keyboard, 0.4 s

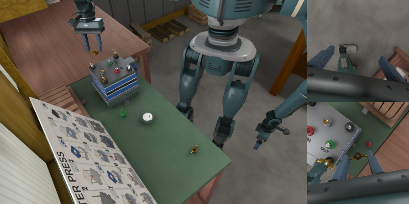R -289 489 741, -3 98 -20, -99 -1 12, 43. L 521 1037 582, 0 100 1, -61 1 -80, 110. Camera 1533, -5 75 65, 100 7 0

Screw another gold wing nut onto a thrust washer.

R> a1 r36 s44 e16 x10
